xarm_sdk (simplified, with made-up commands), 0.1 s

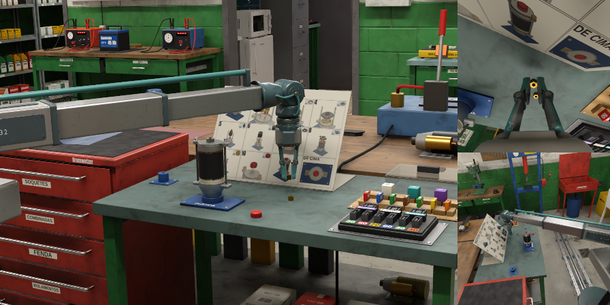R 556 839 939, 0 0 -100, 91 42 0, 12. Base. Camera 1421 -1046 1480, -48 85 -22, 88 48 -3
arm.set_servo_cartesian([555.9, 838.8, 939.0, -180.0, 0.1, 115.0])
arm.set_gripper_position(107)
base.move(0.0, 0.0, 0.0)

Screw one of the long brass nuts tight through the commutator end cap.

arm.set_servo_cartesian([519.9, 807.2, 978.0, -180.0, 0.1, 127.0])
arm.set_gripper_position(1)
base.move(-0.2, 0.0, 0.0)
